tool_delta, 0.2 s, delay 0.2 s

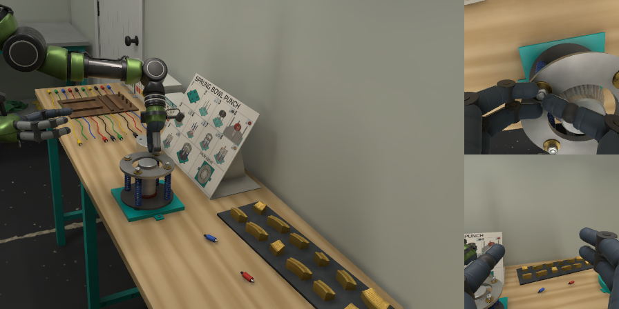R -332 424 974, 96 -17 24, 22 -9 -97, 86, tips 0 -52 146, 12 51 146, -12 51 147. L -175 649 1288, 0 100 0, 24 0 -97, 1, tips 0 9 128, 12 -12 131, -12 -6 129. Base. Camera 783, 4 44 90, 100 -9 0

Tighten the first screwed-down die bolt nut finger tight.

R500500500500500500501t500500500i500500500m500500499 L499499502500500500508t500505499i500494500m500495500 B500500500
